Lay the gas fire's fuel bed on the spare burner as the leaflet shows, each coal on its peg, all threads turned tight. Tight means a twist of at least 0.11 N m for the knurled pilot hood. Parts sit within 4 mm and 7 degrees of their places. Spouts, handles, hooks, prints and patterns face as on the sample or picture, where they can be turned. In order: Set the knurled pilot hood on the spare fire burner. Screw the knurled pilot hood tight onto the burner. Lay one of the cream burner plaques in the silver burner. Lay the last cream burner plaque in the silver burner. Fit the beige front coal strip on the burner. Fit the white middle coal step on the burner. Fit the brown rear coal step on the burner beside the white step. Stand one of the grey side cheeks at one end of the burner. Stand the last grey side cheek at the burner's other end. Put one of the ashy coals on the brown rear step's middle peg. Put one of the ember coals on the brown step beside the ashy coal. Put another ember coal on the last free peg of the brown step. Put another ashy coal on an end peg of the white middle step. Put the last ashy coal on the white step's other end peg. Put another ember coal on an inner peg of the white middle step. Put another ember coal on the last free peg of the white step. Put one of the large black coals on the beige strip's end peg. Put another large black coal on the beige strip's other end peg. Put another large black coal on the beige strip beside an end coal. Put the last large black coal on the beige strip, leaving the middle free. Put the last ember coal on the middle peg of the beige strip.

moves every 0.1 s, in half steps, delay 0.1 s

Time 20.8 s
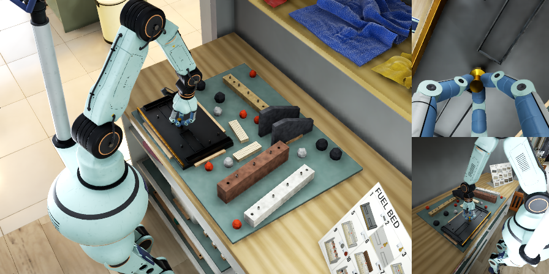C546 R461847602483598505583511555006t500483646i513501645m498499643e445709567

R502506501i490499497m501500499
hold
Ri491498497m501499499
Rt500504498i493499497
R503506499t500501499i498500499
Rt500499500i501501500m499501500
Rt500497500i503502500m497502500
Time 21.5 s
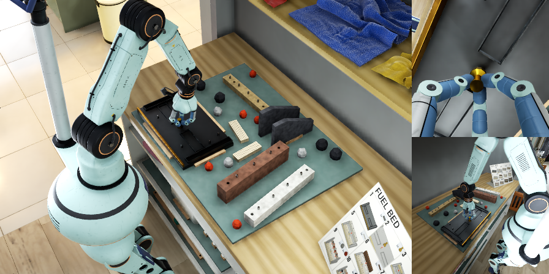C546 R461847602484599505583511555006t500482646i513502646m498500643e445709567

Rt500495500i504503500m495503501
Rt500489500i510509501m484510503
Rt500492500i511511501m484510503
Rt500498500i507509501
Ri502504501m492505502
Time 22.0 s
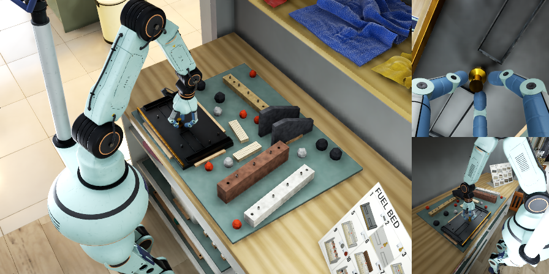C546 R462848602484599504583511555031t500472647i522511646m484509645e445709568

Rt500503500
Ri499499500
R500498500
hold
Ri499500500
hold
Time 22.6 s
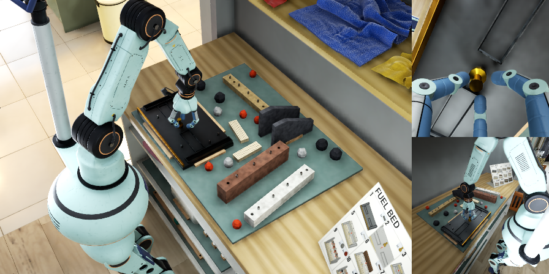C546 R462847602484599504583511555034t500475647i522512647m479512647e445709568

R500500500
R500498500500496500500
R498496499504476497500
R498496499507454495500
R499498502507444495500
R499498502507440495500
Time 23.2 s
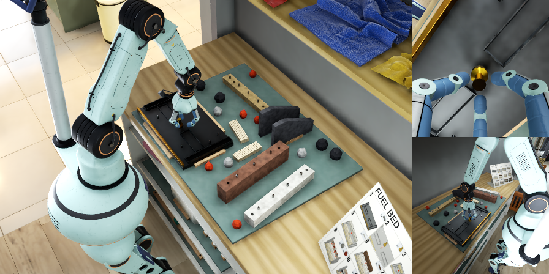C546 R462847602485599504568507573034t500475647i522513647m479512647e444708567

R497496501507442495500
R497496501507442495500
R498498499507442495500
R498500499505442496500
R497500501505442496500
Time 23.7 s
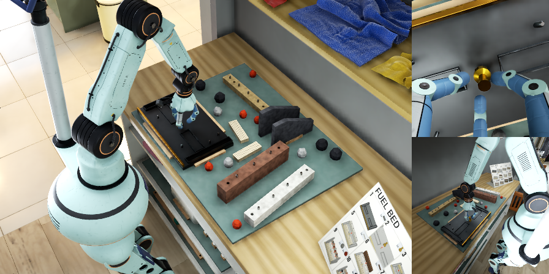C546 R461846602488599503518499598034t500475647i522513647m479512647e443707567

R497498501505442496500
R496498500505442494500
R496500500505442496500
R497500501505440496500
R497500501505442496500
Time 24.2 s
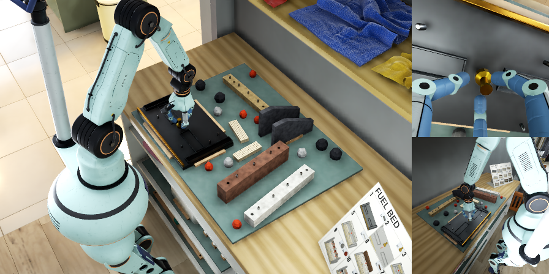C546 R460846602491600502463495593034t500475647i522513647m479512647e442707567

R497500501505442496500
R497500501505440496500
R497502501503442495500
R497502501502442496500
R496502500502440496500
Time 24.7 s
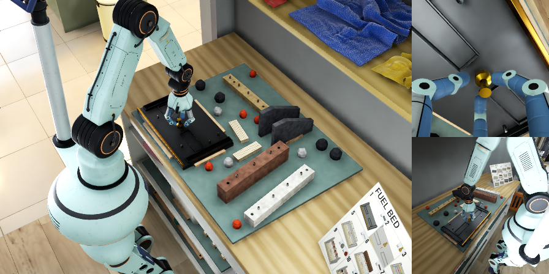C546 R460846602494600502419494559034t500475647i522513647m479512647e440706568

R496500498502442496500
R498500499502442496500
R497502501502440496500
R497504501502440496500
R500504500502442496500
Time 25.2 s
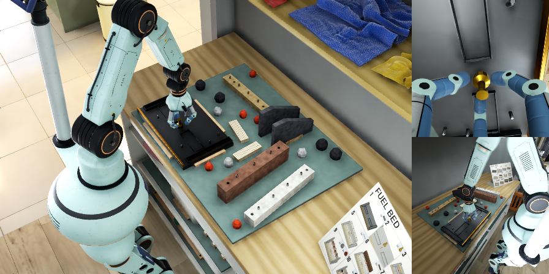C546 R459846602496600501400496505034t500475647i522513647m479512647e439706568

R500502500500442496500
R497502501500442496500
R497504501499442497500
R500504500499446497500
R500502500501466498500
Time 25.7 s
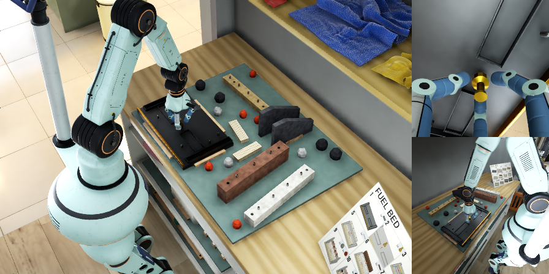C546 R459847602499600500412499452034t500475647i522513647m479512647e439706569

hold
R500500500
hold
R500502500t500505500i495497500m505498500
R500506500
R500510500t500505500m505497500
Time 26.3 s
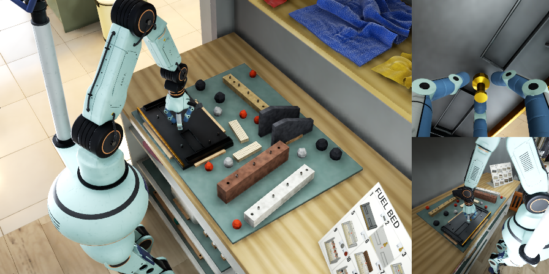C546 R459847602500600500417500444032t500476647i521512647m479512647e439706569

R500512500t500505500i495497500m505497500
R500510500t500505500i495497500m501499500
R500506500500498500500t500501500i499499499m502499499
Rt500508496i488493493m513492493
Rt500516491i479488486m523487486
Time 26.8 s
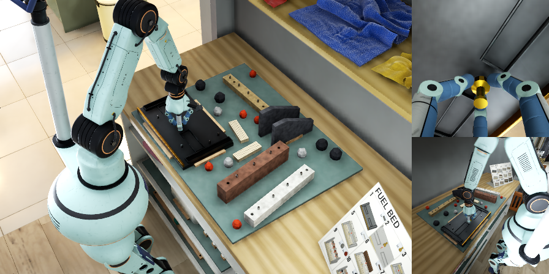C546 R459850602499600500418500443022t500482647i516509648m483510647e440708571

R500500500500508500500t500517491i478488486m523487486
R500500500500546500500i479489487
R500500500500584500500t500515492
R500500500500602500500t500516491i477489486m522486485
R500500500499604502500t500518490i475488484m525484483
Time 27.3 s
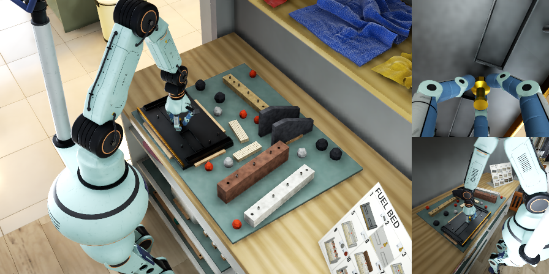C546 R459850602500600500404500473018t500483646i516508646m485510646e440708571

R500500500499606502500t500520488i472487481m527482480
R500500500500606500500t500521488i471486480m528482479
R499500502500606500500
R499498502500606500500
R502498501500606500500
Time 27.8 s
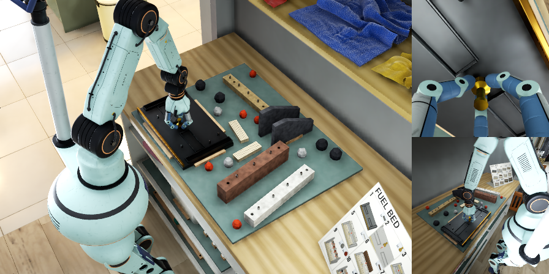C546 R459850602499600500425500566018t500484645i515507646m485510646e440708571

R502500501500606500500
R501500503500606500500i470487480m527481479
R502498501500604500500
R502498501500606500500
R502500501500606500500
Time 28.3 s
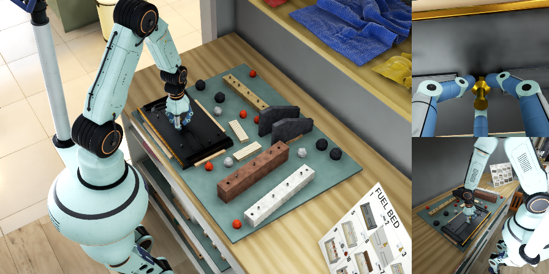C546 R458850602500600500515500599018t500484645i516507646m485510646e440708571

R502500501500604500500i470488480
R504498502500604500500
R504498500500606500500
R503500499500606500500
R503500499500606500500
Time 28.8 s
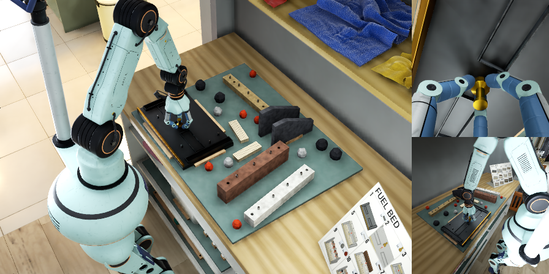C546 R458850602500600499591501541018t500483645i515507646m485509646e440708572

R503498499500606500500
R503498499500606500500
R503500499500606500500
R501500498500606500500i470489480
R501498498500606500500
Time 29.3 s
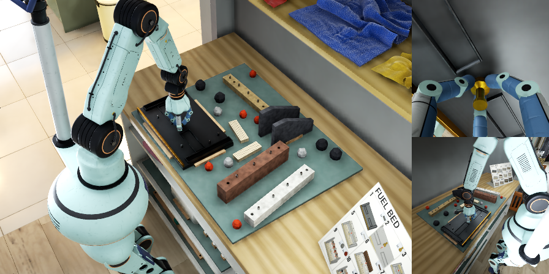C546 R459851602499600499584500445018t500483645i514507646m485509646e440708572

R501498498500606500500
R501500498500604500500
R499500497500606500500
R499498497500598500500
R498498499498562499500
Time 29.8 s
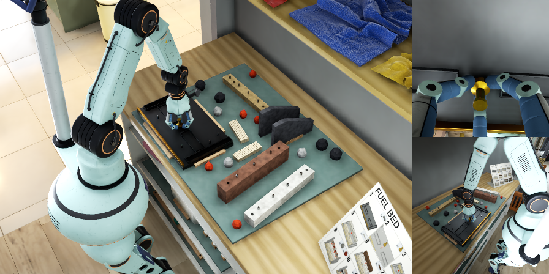C546 R459851602499600500499500400018t500484645i514508646m484508646e440708572

hold
R498498499500502500500
hold
hold
R498494499t500517492i478490487m523486486
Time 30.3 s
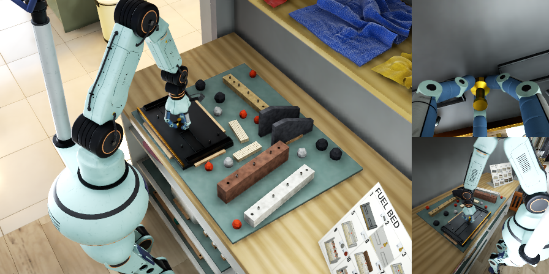C546 R459851602499600500472499404018t500484645i514508646m484508646e440708572

R498492499t500506497i492497496m508495496
R498490499t500499500i501500500m499500500
R500488500500492500500t500497500i502502500m498501500
R500490500500454500500t500496499i503502499m496502499
R500494500500416500500
R500500500500398500500t500499500
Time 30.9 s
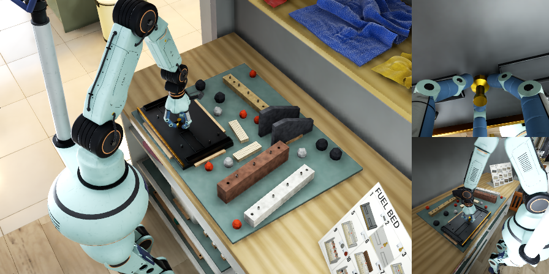C546 R459849602499600500486499401024t500480646i517510646m481510647e440707571

R500500500500394500500t500498501i503502501
R500500500500394500500m499501501
R500500500500392500500t500498501
R500500500500394500500
R500500500500394500500t500499500i501500500m500501500
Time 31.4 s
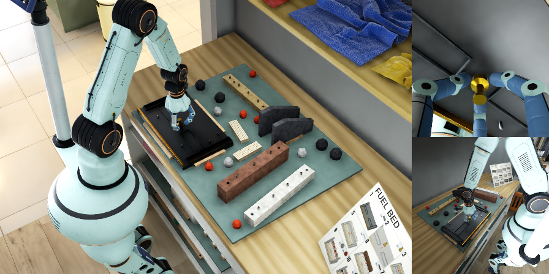C546 R459849602500600499576500434031t500477646i520512646m479511647e439707571

R500500500500394500500t500499500
R500500500500394500500
R500500500500394500500
R500500500500394500500
R500500500500394500500
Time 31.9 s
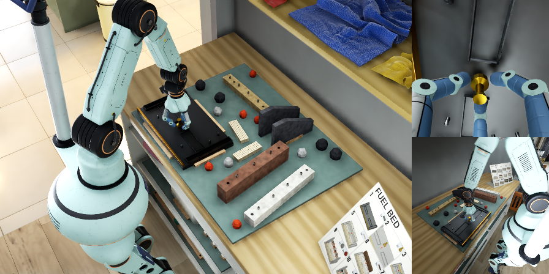C546 R459849602500600500596500528032t500476647i521512646m479512647e439707570

R500500500500394500500
R500500500500392500500
R500500500500394500500
R500500500500394500500
R500500500500394500500
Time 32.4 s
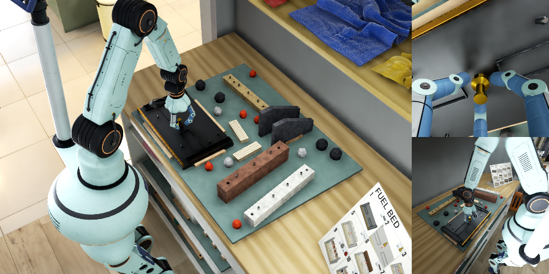C546 R459849602500600500527500596032t500476647i521512646m479512647e439707570

R500500500498394499500
R500500500498394499500
R500502500500392500500
R500502500500392500500
R500502500500394500500
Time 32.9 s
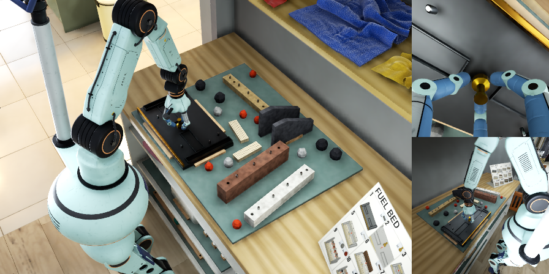C546 R459849602500600500433500575032t500476647i521512646m479512647e439707570

R500502500500396500500
R500502500500392500500
R500502500500402500500
R500500500500440500500
R500500500500478500500
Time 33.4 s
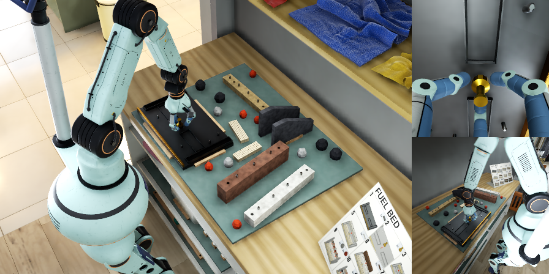C546 R459850602499600500401499485032t500476647i521512646m479512647e440708571

hold
hold
R500502500t500505500i496498500m504497500
R500504500
Rt500505500m504497500
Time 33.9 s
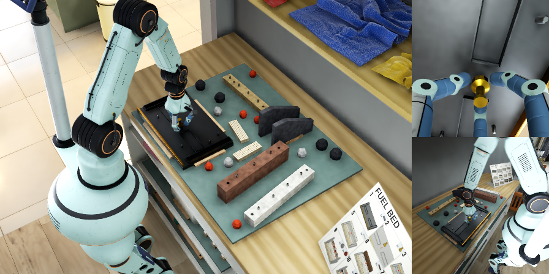C546 R459850602499600500403499476029t500478647i520511646m480511647e440708571

Rt500505500i496498500m505498500
Rt500505500i496498500m505498500
R500500500500508500500t500501500i499500500m502499500
R500500500500546500500t500509495i488493494m512493493
R500502500500584500500t500518490i478487486m523486485
R500502500500602500500t500524485i471483478m529482477
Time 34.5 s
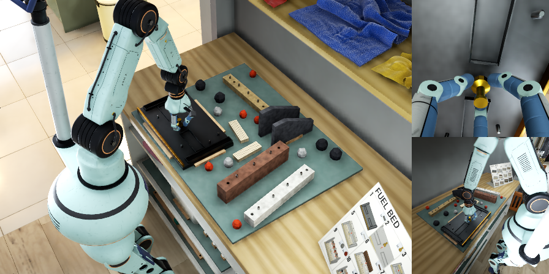C546 R459850602499600500400499490022t500482647i517510647m484510647e440708571

R500498500500606500500t500523486i472484479m528482479
R501498498500606500500i472484480m527482480
R501498498500608500500t500522487m526482480
R500496500500606500500
R500496500500606500500
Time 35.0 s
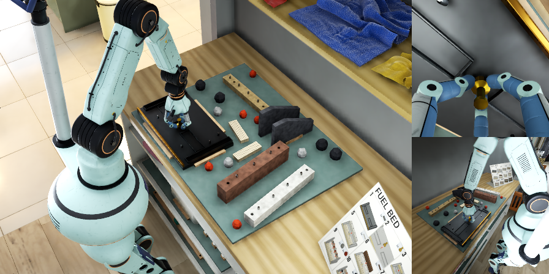C546 R459851602499600500437500578018t500484646i515509646m486510646e440708571

R500498500500606500500
R500498500500604500500
R500496500500606500500
R502496501500608500500
R502498501500606500500
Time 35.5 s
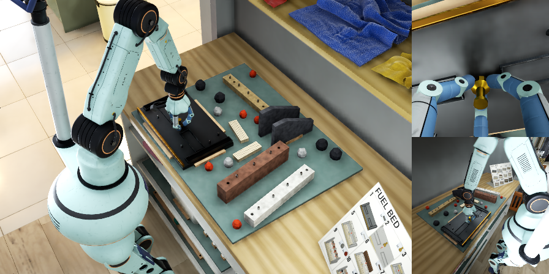C546 R459851602500600500531500595018t500483646i515509646m486509646e440708571

R500498500500604500500
R500496500500606500500m525482480
R500496500500606500500
R500498500500606500500
R500498500500604500500
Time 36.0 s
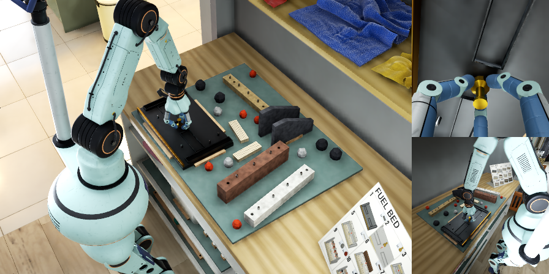C546 R459851602500600499597500524018t500483646i515509646m485509646e440708572

R502496501500606500500
R502496501500606500500
R500498500502606501500
R500498500502606501500
R500496500500606500500
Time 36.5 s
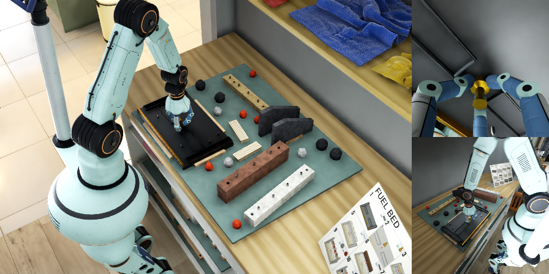C546 R459851602499600500573500432018t500483646i514509645m485508646e440708572

R500496500498606499500
R500498500500606500500
R502496501500600500500i474484481m526482480
R502496501500560500500
R500496500500520500500
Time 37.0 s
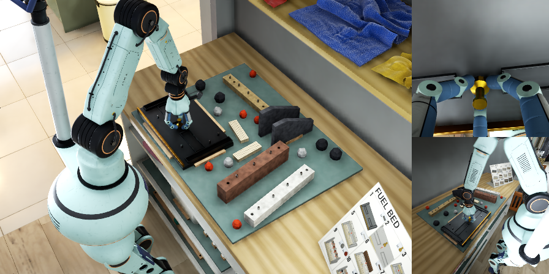C546 R459851602499600500483499401018t500483646i514509645m485508646e440709572

hold
hold
R502494501t500512494i486491492m514490492
R502492501t500499500i499500500m501500500
R500490500t500498500i502501500m498501500
R500490500501494498500t500496500i503502500m497502500
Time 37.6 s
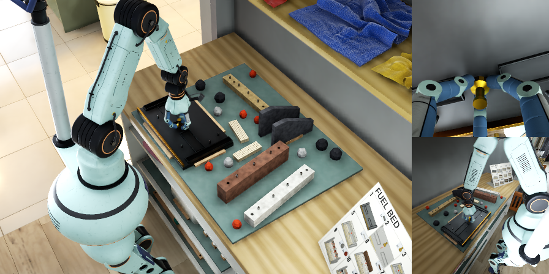C546 R459850602499600499474499403020t500482646i515509646m484509646e440708571

R500492500500456500500i503501499m498501499
R500498500500416500500
R500500500500396500500t500498500i502501500m498501500
R500500500500394500500t500498500i502501500
R500500500500392500500i502501501
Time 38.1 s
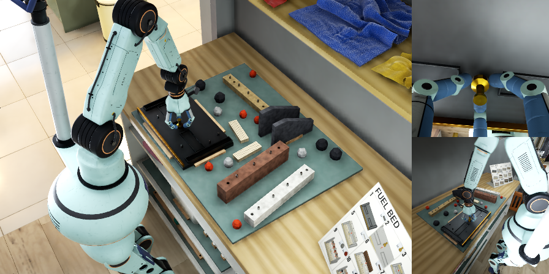C546 R459849602500600500526500403028t500478646i518511646m481511646e439707571

R500500500500392500500i502501501
R500500500500394500500m499501501
R500500500500394500500m499501500
R501500498500396500500t500499500i501500500
R501500498500394500500
